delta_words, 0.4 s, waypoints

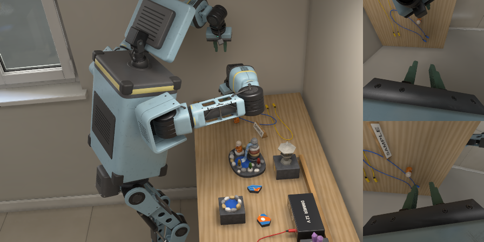R 106 1209 1745, -16 94 30, -89 -1 -46, 30. L 87 977 1840, 6 94 33, -98 0 20, 30. Base. Camera 1398, -6 60 80, 99 10 0

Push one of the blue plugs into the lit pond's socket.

R away 1 tipaway 0 L away 2 tipaway 0 B553452629
